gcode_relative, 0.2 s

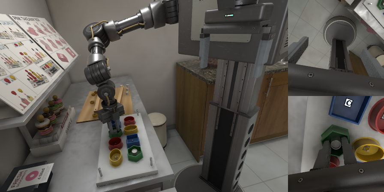R 462 -273 53, 1 0 -100, -100 -5 -1, 24. L 322 138 396, 0 0 -100, 0 -100 0, 110. Base. Camera 681 302 506, -52 -73 -44, -79 61 -8

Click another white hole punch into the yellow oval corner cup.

T1 G91 G1 X-0.6 Y-1.9 Z18.7 A0.0 B0.2 C0.0 S23.8
